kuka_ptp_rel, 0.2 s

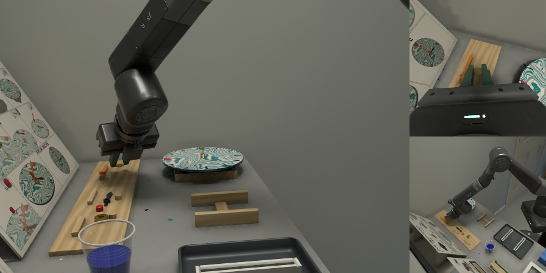R joints 5 63 68 104 -19 93, 765 -111 39, 64 -37 -68, -50 -87 0, 18. Torso joints 492. Camera 183 490 275, 51 -83 -23, -86 -51 -3

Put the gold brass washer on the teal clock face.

PTP_REL {A1 0.83, A2 -4.00, A3 1.65, A4 6.43, A5 -0.88, A6 -6.71}
GRIP(15.8)
